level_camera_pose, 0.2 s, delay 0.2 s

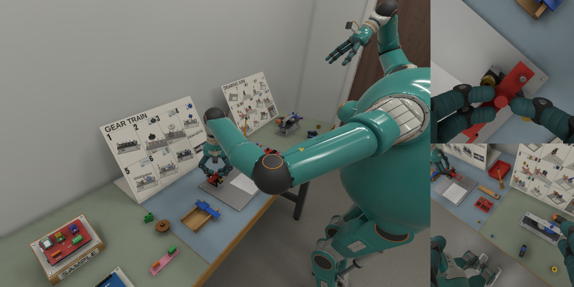R 524 184 996, -63 78 -4, 6 9 99, 126, tips 0 -75 146, 12 74 147, -12 74 147. L -5 530 663, 1 100 0, -100 1 6, 14, tips 0 17 129, 12 -16 131, -12 -14 130. Base. Camera 589, -1 51 86, 100 2 0
R631546499437578496506509599126t500500500i500500500m500500500 L499632416501600500400501506014t500500500i500500500m500500500 B500500500

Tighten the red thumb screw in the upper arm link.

L498632416500600500411500454014t500499500m500499500
